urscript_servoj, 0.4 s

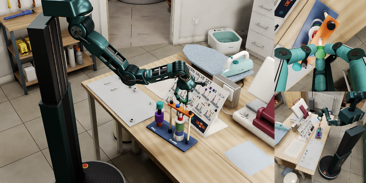R joints 10 42 75 36 -96 126, 615 -27 294, -1 0 -100, -57 -82 1, 17, tips 0 -16 152, 14 8 152, -15 9 152. Torso joints 836. Base. Camera 620 -1556 1431, -14 80 -58, 99 16 -1
servoj([0.1698, 0.7295, 1.3059, 0.6237, -1.6784, 2.1919])
rq_move(226)
set_thumb([0.000, -0.016, 0.152])
set_index([0.014, 0.008, 0.152])
set_middle([-0.015, 0.009, 0.152])
set_torso([0.836])
set_base([0.000, 0.000, 0.0000])

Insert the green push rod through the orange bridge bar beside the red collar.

servoj([0.1699, 0.6901, 1.2050, 0.6194, -1.5649, 2.1108])
rq_move(251)
set_thumb([0.000, -0.007, 0.148])
set_index([0.001, 0.001, 0.145])
set_middle([-0.002, 0.002, 0.145])
set_base([0.000, 0.000, -0.0002])
